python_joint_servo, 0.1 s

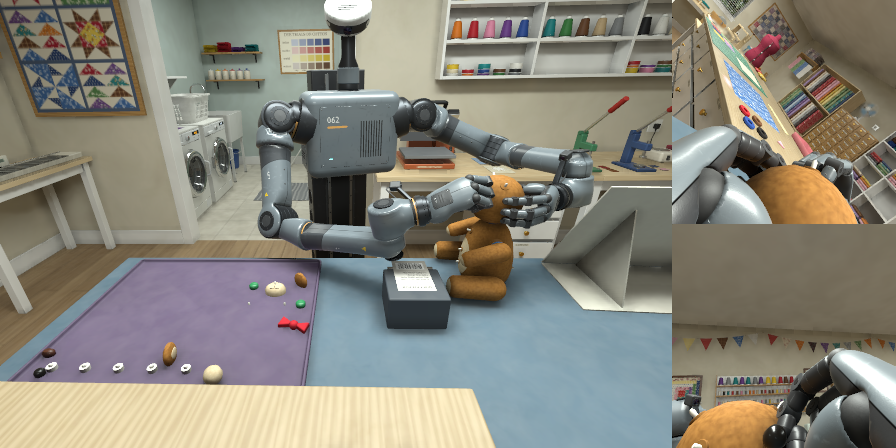R joints 26 12 -37 88 -56 29 125, 509 175 226, -10 95 -28, 59 29 75, 0, tips 13 48 103, 24 47 107, 6 44 65, -13 42 58. L joints 9 65 -4 98 151 -65 9, 500 225 216, -39 -92 -2, -92 39 2, 96, tips 16 20 119, 28 -93 126, 6 -98 126, -17 -92 122. Torso joints 623. Base. Camera 1067 -293 469, -88 22 -42, 24 97 -2
right.servo_j([0.458, 0.208, -0.643, 1.533, -0.971, 0.510, 2.182])
right.gripper.move(0.000)
right.move_thumb(0.013, 0.048, 0.103)
right.move_index(0.024, 0.047, 0.107)
right.move_middle(0.006, 0.044, 0.065)
right.move_ring(-0.013, 0.042, 0.058)
left.servo_j([0.155, 1.142, -0.075, 1.712, 2.644, -1.129, 0.166])
left.gripper.move(0.096)
left.move_thumb(0.016, 0.020, 0.119)
left.move_index(0.028, -0.093, 0.126)
left.move_middle(0.006, -0.098, 0.126)
left.move_ring(-0.017, -0.092, 0.122)
torso.move(0.623)
base.move(0.000, 0.000, 0.000)

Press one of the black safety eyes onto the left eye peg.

right.servo_j([0.455, 0.209, -0.643, 1.537, -0.973, 0.511, 2.181])
right.gripper.move(0.015)
right.move_thumb(0.011, 0.024, 0.107)
right.move_index(0.026, 0.070, 0.110)
right.move_middle(0.006, 0.044, 0.071)
right.move_ring(-0.013, 0.040, 0.065)
left.servo_j([0.150, 1.144, -0.072, 1.711, 2.644, -1.122, 0.167])
left.gripper.move(0.084)
left.move_thumb(0.017, -0.016, 0.126)
left.move_index(0.027, -0.065, 0.124)
left.move_middle(0.005, -0.083, 0.125)
left.move_ring(-0.020, -0.089, 0.122)
